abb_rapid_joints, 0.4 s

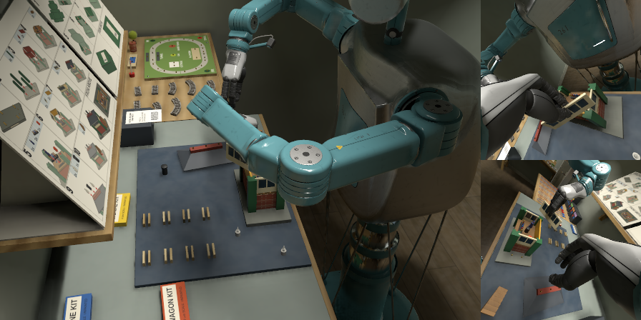R joints 115 75 -105 128 102 -50 -10, 400 -216 214, 3 4 -100, 50 87 5, 25, tips 15 27 124, 21 67 125, 4 67 125. L joints 94 23 -85 86 127 -81 -73, 406 23 198, -5 -5 -100, 70 71 -7, 1, tips 16 -38 125, 22 -52 126, 4 -55 125. Torso joints 328. Base. Camera 562 1007 915, -12 -80 -60, -99 15 -1
T_ROB_R: MoveAbsJ [115.0,74.8,-105.1,127.6,102.0,-50.1,-10.3], vmax, fine, tool0;
T_ROB_R: g_MoveTo 24.9;
T_ROB_R: Set_thumb [14.8,27.1,124.2];
T_ROB_R: Set_index [21.0,66.8,125.2];
T_ROB_R: Set_middle [3.8,67.2,125.5];
T_ROB_L: MoveAbsJ [94.1,23.0,-85.3,86.5,126.8,-80.6,-72.9], vmax, fine, tool0;
T_ROB_L: g_MoveTo 0.7;
T_ROB_L: Set_thumb [15.6,-37.8,125.0];
T_ROB_L: Set_index [22.4,-52.3,126.1];
T_ROB_L: Set_middle [3.7,-54.7,125.2];
Set_torso [327.8];
Set_base [0.0,0.0,0.0];

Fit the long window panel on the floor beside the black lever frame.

T_ROB_R: MoveAbsJ [115.2,74.9,-105.0,127.7,102.2,-50.3,-10.3], vmax, fine, tool0;
T_ROB_R: g_MoveTo 25.1;
T_ROB_R: Set_thumb [14.9,27.7,124.2];
T_ROB_R: Set_index [20.9,67.1,125.8];
T_ROB_L: MoveAbsJ [94.6,16.0,-84.9,85.5,128.9,-88.7,-81.6], vmax, fine, tool0;
T_ROB_L: g_MoveTo 0.0;
T_ROB_L: Set_thumb [18.1,-55.9,118.5];
T_ROB_L: Set_index [19.9,-39.7,120.7];
T_ROB_L: Set_middle [4.4,-49.0,122.3];
Set_torso [326.2];
Set_base [-0.1,0.0,0.0];
